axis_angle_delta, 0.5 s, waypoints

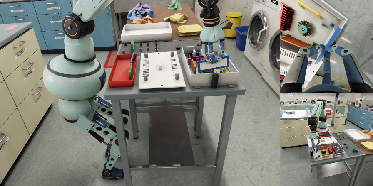R 560 -266 107, 14 -1 -99, -6 -100 0, 3, tips 0 -13 146, 7 5 144, -4 5 145. Base. Camera 276 -1119 513, -3 84 -54, 100 -1 -7

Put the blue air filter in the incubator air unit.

position: 0.2 0.0 -1.4; rotation: 0.99 -0.11 0.03 2.6; gripper: 0.9; thumb: 0.0 2.0 -1.2; index: -1.9 -1.2 -1.4; middle: 1.6 -1.6 -1.4
base: 0.0 0.0 0.0
